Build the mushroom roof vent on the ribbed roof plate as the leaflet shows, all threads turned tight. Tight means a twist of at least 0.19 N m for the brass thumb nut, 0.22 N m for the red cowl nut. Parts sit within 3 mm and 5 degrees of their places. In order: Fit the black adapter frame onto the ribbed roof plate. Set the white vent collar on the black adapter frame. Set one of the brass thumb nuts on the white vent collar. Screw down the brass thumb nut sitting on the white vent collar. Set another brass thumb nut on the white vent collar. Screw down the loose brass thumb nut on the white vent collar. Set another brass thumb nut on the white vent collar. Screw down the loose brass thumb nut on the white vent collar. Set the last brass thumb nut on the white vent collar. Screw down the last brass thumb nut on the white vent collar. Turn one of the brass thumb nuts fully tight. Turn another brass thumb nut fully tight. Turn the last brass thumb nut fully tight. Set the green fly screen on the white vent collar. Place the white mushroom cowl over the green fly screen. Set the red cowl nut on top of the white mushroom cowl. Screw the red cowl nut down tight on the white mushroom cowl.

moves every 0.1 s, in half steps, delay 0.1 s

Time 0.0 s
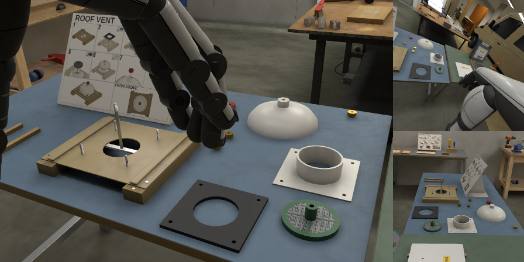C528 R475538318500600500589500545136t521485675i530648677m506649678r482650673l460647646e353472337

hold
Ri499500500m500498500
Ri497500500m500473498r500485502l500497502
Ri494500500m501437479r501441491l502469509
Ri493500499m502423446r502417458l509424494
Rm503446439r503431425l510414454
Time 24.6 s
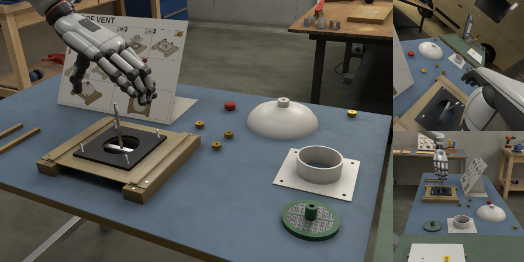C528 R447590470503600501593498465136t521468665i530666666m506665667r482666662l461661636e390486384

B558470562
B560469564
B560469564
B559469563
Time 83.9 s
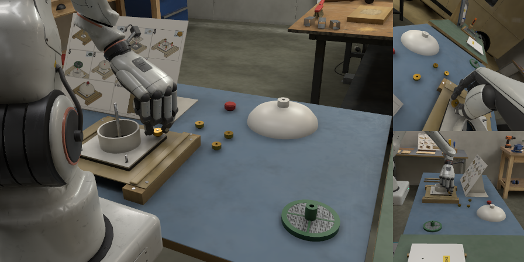C528 R470614471499600501584502446000t508551677i535579678m509563599r486558588l470557580e441483405

R501500498t514511496i493491495
Rt514512496i494490496
Rt513513496i494489496
Rt511515495
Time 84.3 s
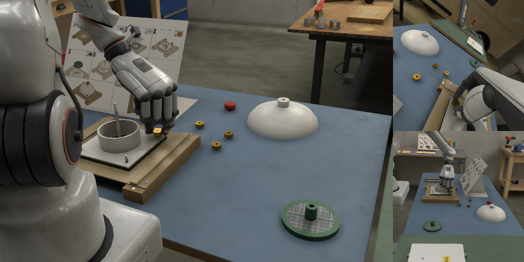C528 R470614470499600501584502446005t516547677i527584678m509563599r486558588l470557580e441483405

Rt505501499i497501500
Rt503499499i499503500
Rt502497500i499505500
Rt499497500i501503500
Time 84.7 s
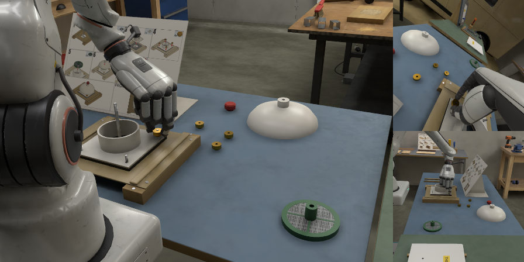C528 R470614471499600501584502446009t522545677i522587679m509563599r486558588l470557580e441483405

Rt492499500i508501500
Rt485503500i514497500
Rt483508500i515493500
Rt489509500i509492500
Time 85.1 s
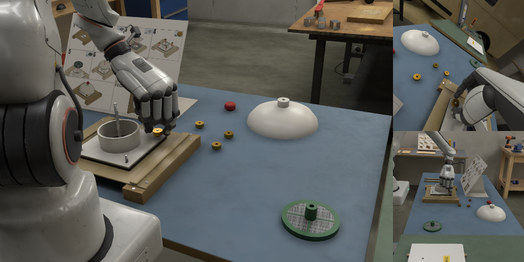C528 R470614471499600501584502446012t515543677i530589679m509563599r486558588l470557580e441483405

Rt499511499i501490498
Rt508512499i496488497
Rt511513498i494487496
Rt512508499i495491497
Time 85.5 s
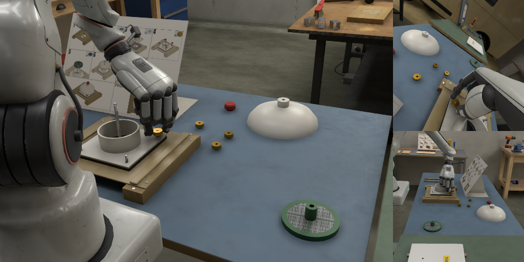C528 R470615471499600501584502446000t506553677i538579678m509563599r486558588l470557580e441483405

Rt512508499i495492497
Rt513508498i494492496
Rt514508497i494492496
Rt515509497i493491496
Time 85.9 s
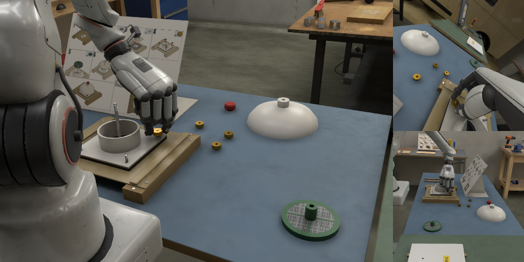C528 R470614471499600501584502446000t508551677i535580678m509563599r486558588l470557580e441483405

Rt515511497i493490496
Rt514513496i493489496
Rt513515496
Rt510516495
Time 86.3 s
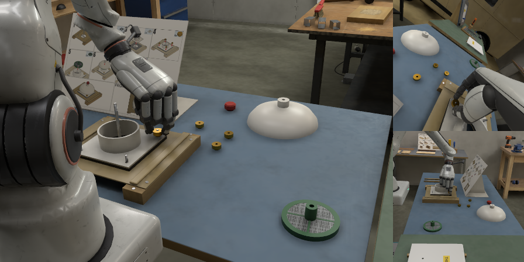C528 R470614471499600501584502446007t517546677i526585679m509563599r486558588l470557580e441483405

Rt502500499i498501500
Rt501496499i499504500
Rt499496499i499505499
Rt494498500i505503500
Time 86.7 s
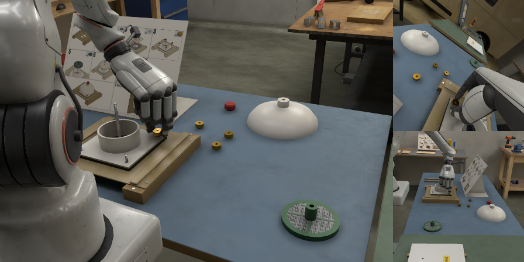C528 R470614470499600501584502446010t523544677i522587679m509563599r486558588l470557580e441483405

Rt487502500i512499500
Rt483507500i516494500
Rt486509500i513492500
Rt495510500i505491499
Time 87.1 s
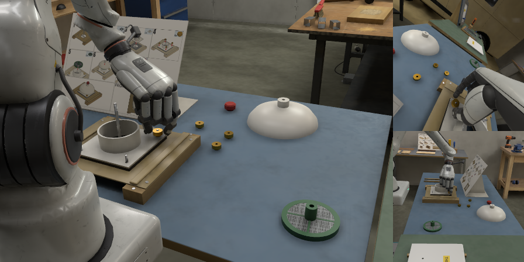C528 R470614471499600501584502446009t511544677i534587678m509563599r486558588l470557580e441483405

Rt505511499i497489498
Rt510513498i493487496
Rt512508499i494491497
Ri495492497
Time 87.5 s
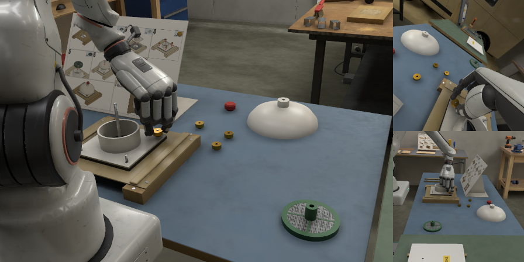C528 R470614471499600501584502446000t506553677i537578678m509563599r486558588l470557580e441483405

Rt512507499i495492497
Rt513509498i495492497
Rt514509497i494492496
R501500498t514511496i493491495
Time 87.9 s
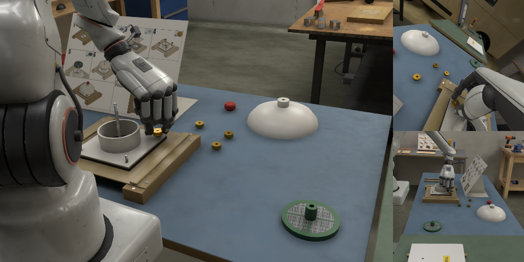C528 R470614471499600501584502446000t509550677i534580678m509563599r486558588l470557580e441483405

Rt514512496i494490496
Rt513514496i495488496
hold
Rt505500499i497501500
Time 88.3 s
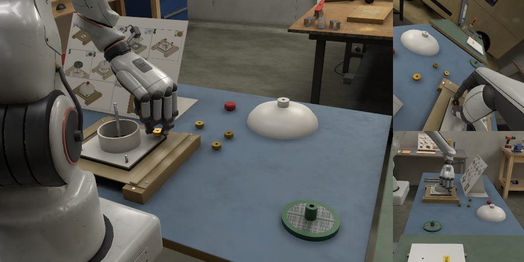C528 R470615470499600501584502446007t518546677i525585679m509563599r486558588l470557580e441483405

Rt503498499i498503500
Rt503496499i499505500
Rt498497500i502503500
Rt490500500i509501500
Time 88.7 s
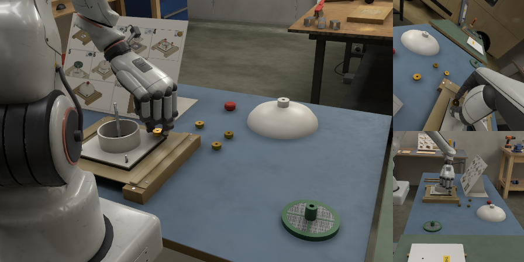C528 R470615471499600501584502446011t523544677i522588679m509563599r486558588l470557580e441483405

Rt483505500i514496500
Rt484509500i515492500
Rt491509500i508491499
Rt501511499i500490498
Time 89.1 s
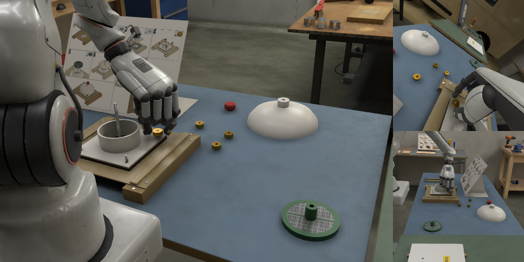C528 R470615471499600501584502446007t507546677i537586679m509563599r486558588l470557580e441483405

Rt509512499i495488497
Rt511513498i494488496
Rt512508499i495491497
Ri495492497
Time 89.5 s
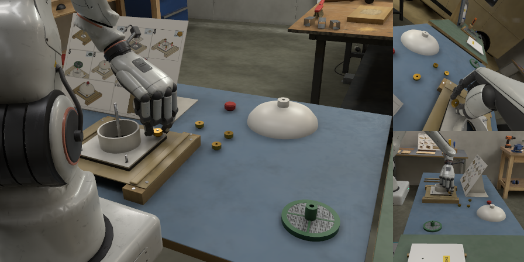C528 R470615471499600501584502446000t506553677i537578678m509563599r486558588l470557580e441483405

Rt513508498i494492496
Rt514509497i493492496
Rt515510497i493491496
Rt515511496i493490496
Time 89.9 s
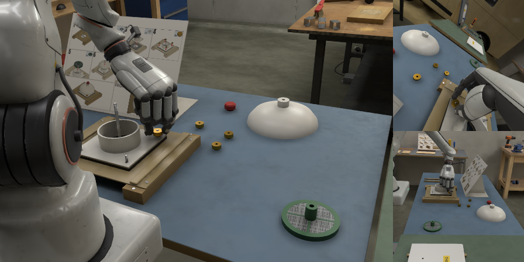C528 R470615471499600501584502446003t510549677i531583678m509563599r486558588l470557580e441483405

Rt515513496i495488496
Ri496487495
Rt508516495i499487496
Rt502499499i498502500
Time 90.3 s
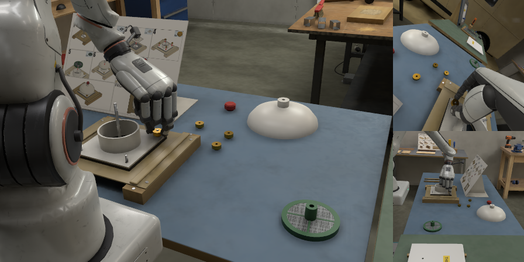C528 R470615470499600501584502446007t521546677i523585679m509563599r486558588l470557580e441483405

Rt501496499i499505500
Rt499496500i500505500
Rt493498500i506502500
Rt486503500i513498500
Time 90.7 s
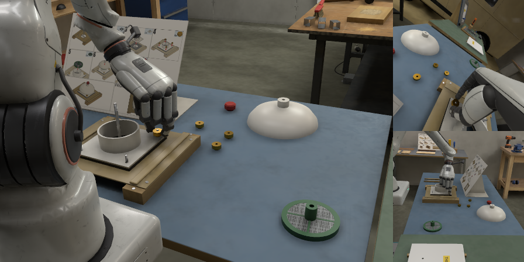C528 R470615471499600501584502446012t523543676i522589678m509563599r486558588l470557580e441483405

Rt483508500i516493500
Rt488509500i512492500
Rt497510500i503491499
Rt506512499i496488497
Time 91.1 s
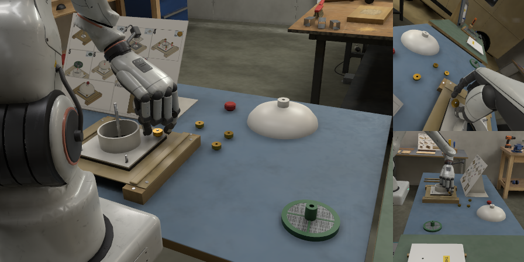C528 R470615471499600501584502446004t505548677i539584679m509563599r486558588l470557580e441483405

Rt510513498i493487496
Rt512508499i495492497
Ri495492497
Rt513507499i495492497
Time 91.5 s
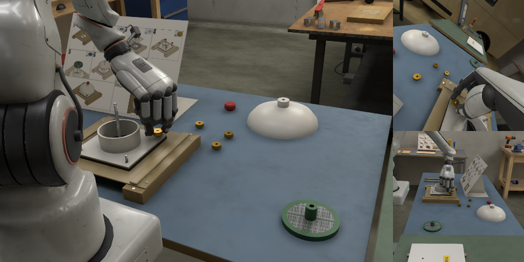C528 R470615471499600501584502446000t506553677i536578678m509563599r486558588l470557580e441483405

Rt513508497i494492496
Rt514509497i494491496
Rt514511496i493490496
Rt514513496i494489496
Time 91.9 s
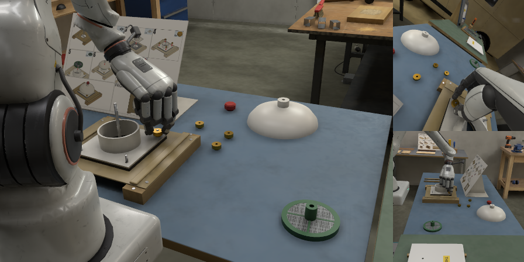C528 R470615470499600501584502446003t512549677i532582678m509563599r486558588l470557580e441483405

Ri495488496
Rt511515495
Rt505500499i498501499
Rt503497499i498504499
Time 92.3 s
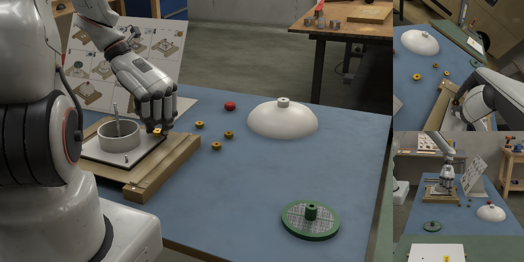C528 R470615470499600501584502446007t520545677i523585679m509563599r486558588l470557580e441483405

R501500498t501496500i499505500
Rt496498500i503503500
Rt488501500i510500500
Rt483506500i515495500
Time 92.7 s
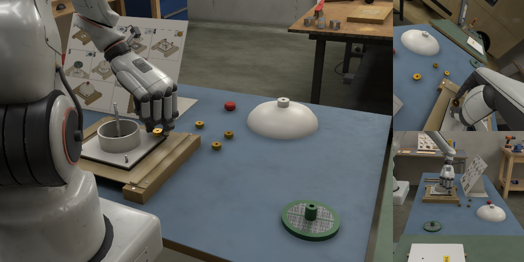C528 R470615471499600501584502446013t522542677i523589678m509563599r486558588l470557580e441483405

Rt485509500i515492500
Rt493509500i507491500
Rt503511499i498489498
Rt510513498i493487496
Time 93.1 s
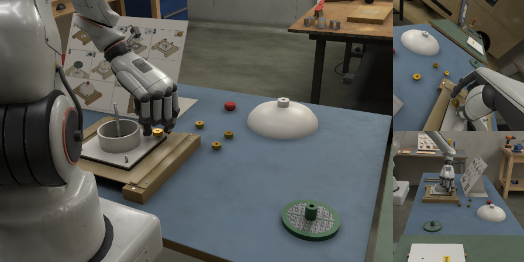C528 R470615471499600501584502446001t504550677i540582679m509563599r486558588l470557580e441483405

Rt512509499
Rt512508499i495491497
Rt512508499i495491497
Rt513508498i494491496
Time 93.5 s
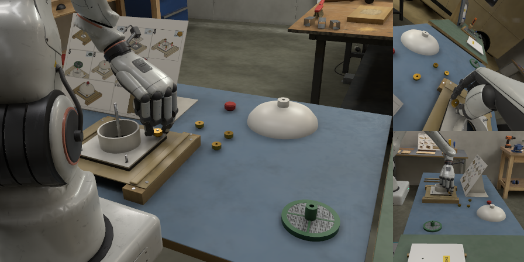C528 R470615471499600501584502446000t507552677i536579678m509563599r486558588l470557580e441483405

Rt514509497i494491496
Rt515510496i493490495
Rt515512496i493489495
Rt514514496i494488496
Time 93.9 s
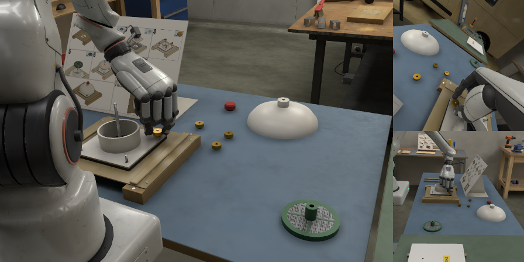C528 R470615470499600501584502446005t512547677i531583679m509563599r486558588l470557580e441483405

Rt510515496i497487496
Rt504501499i497501500
Rt502498499i499503499
Rt501496499i499505499
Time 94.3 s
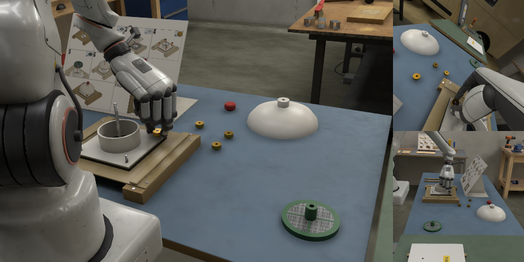C528 R470615470499600501584502446007t522546677i522586679m509563599r486558588l470557580e441483405

Rt499497500i501503500
Rt492499500i508501500
Rt485504500i514497500
Rt483508500i515493500
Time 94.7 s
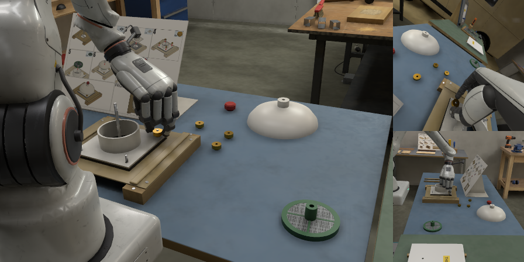C528 R470615471499600501584502446013t520542677i525590678m509563599r486558588l470557580e441483405

Rt489509500i510492500
Rt499510499i502490499
Rt507512499i495488497
Rt511513498i493487496
